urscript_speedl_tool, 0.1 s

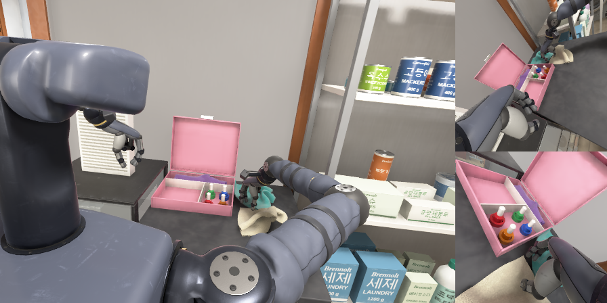R 126 501 853, 0 100 -1, -43 1 90, 45, tips 13 16 124, 26 76 127, 5 77 126, -10 41 64, -22 40 56. L -265 303 694, 0 100 0, -67 0 -74, 16, tips 15 -31 124, 24 -62 125, 7 -62 125, -10 -40 66, -21 -39 60. Base. Camera 545, 3 33 94, 100 -9 0

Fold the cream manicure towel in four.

speedl(in_tool([0.007, 0.005, 0.007, 0.01, 0.00, 0.68]), a=5) # right
rq_move(113) # right
set_thumb([0.000, 0.000, 0.000]) # right
set_index([0.000, 0.000, 0.000]) # right
set_middle([0.000, 0.000, 0.000]) # right
set_ring([0.001, -0.001, 0.012]) # right
set_little([0.000, 0.000, 0.000]) # right
speedl(in_tool([0.000, 0.000, 0.000, 0.00, 0.00, 0.00]), a=5) # left
rq_move(212) # left
set_thumb([0.000, 0.000, 0.000]) # left
set_index([0.000, 0.000, 0.000]) # left
set_middle([0.000, 0.000, 0.000]) # left
set_ring([0.000, 0.000, 0.000]) # left
set_little([0.000, 0.000, 0.000]) # left
set_base([0.000, 0.000, 0.00])
